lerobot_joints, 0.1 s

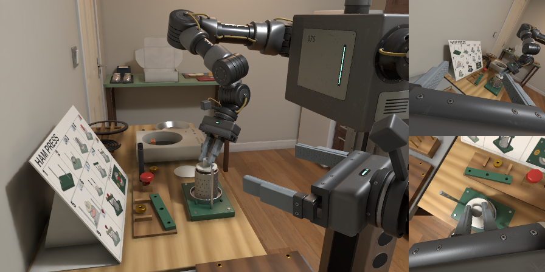R joints 97 11 -118 134 -61 -48 -7, 442 -54 982, 50 31 -81, 54 -84 1, 20. L joints 10 64 15 97 -59 44 -123, 497 418 1179, 45 -89 -7, -89 -45 9, 110. Torso joints 809. Camera 716 763 1364, -29 -89 -34, -95 30 2
{"right_j1.pos": 97.4, "right_j2.pos": 11.2, "right_j3.pos": -118.1, "right_j4.pos": 133.5, "right_j5.pos": -61.4, "right_j6.pos": -48.3, "right_j7.pos": -7.1, "right_grip.pos": 19, "left_j1.pos": 9.8, "left_j2.pos": 63.6, "left_j3.pos": 14.8, "left_j4.pos": 96.8, "left_j5.pos": -59.3, "left_j6.pos": 44.1, "left_j7.pos": -122.5, "left_grip.pos": 100, "t1.pos": 808.7}

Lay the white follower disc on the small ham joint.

{"right_j1.pos": 96.3, "right_j2.pos": 10.9, "right_j3.pos": -118.4, "right_j4.pos": 132.6, "right_j5.pos": -61.3, "right_j6.pos": -48.8, "right_j7.pos": -7.7, "right_grip.pos": 10, "left_j1.pos": 9.8, "left_j2.pos": 63.6, "left_j3.pos": 14.8, "left_j4.pos": 96.8, "left_j5.pos": -59.3, "left_j6.pos": 44.1, "left_j7.pos": -122.5, "left_grip.pos": 100, "t1.pos": 808.7}
